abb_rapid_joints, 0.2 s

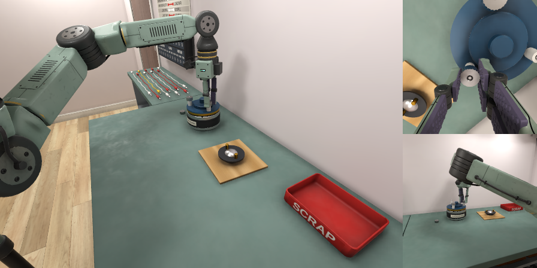R joints -42 114 89 80 67 94 -152, 795 -6 123, 1 -1 -100, 92 40 0, 23. Torso joints 583. Base. Camera 319 -465 403, 58 61 -54, 71 -70 -4
MoveAbsJ [-42.1,113.6,89.3,79.9,66.8,94.2,-152.2], vmax, fine, tool0;
g_MoveTo 22.5;
Set_torso [583.3];
Set_base [0.0,0.0,0.0];

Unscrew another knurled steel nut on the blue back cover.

MoveAbsJ [-41.7,112.9,88.4,79.0,67.5,95.7,-150.1], vmax, fine, tool0;
g_MoveTo 37.5;
Set_torso [584.4];
Set_base [0.0,0.1,0.0];
